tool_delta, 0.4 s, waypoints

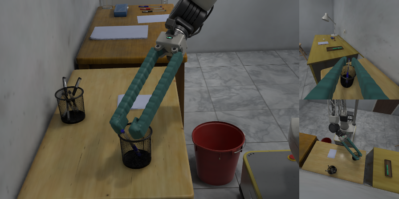R -73 503 769, -44 47 -77, -87 0 50, 28. Camera 637, -2 49 87, 100 4 0

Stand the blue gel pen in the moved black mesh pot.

R507501465500500500511
